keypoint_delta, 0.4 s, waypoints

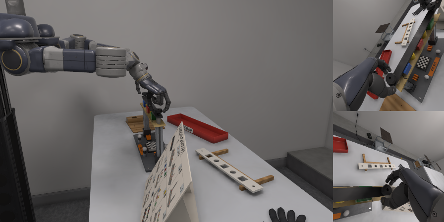R -43 314 1079, 0 100 0, 96 0 -28, 44, tips 15 17 125, 24 77 125, 6 76 126, -10 40 66, -22 39 59. L -130 312 1418, 0 100 1, -96 0 28, 44, tips 15 -17 125, 24 -77 125, 6 -76 125, -10 -40 66, -21 -39 59. Base. Camera 1340, -1 29 96, 100 2 0

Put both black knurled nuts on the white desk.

R500500501510500519489500478t500499500i500500500m500500500r500499500l501500500 L499501502516500517487500480t500500500i500500500m500500500r500500500l500500501 B499499501
